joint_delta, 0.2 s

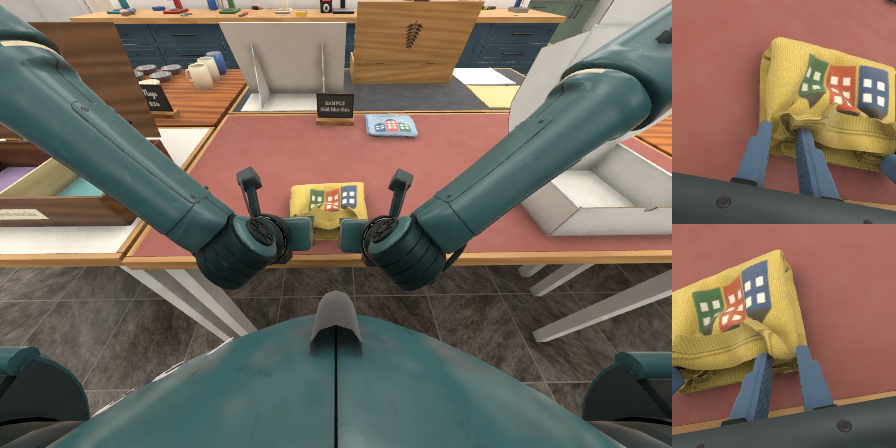R joints 119 16 -125 139 -137 76 -43, 392 -51 44, 73 10 -67, 3 -99 -11, 24. L joints 127 16 -135 142 -141 69 -37, 397 81 47, 75 -11 -66, -4 -99 11, 24. Torso joints 257. Base. Head 0 49. Camera 107 0 382, 66 0 -75, 0 -100 0

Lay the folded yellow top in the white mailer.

R524529526482610429427500 L520540533482621429399500 B500500500
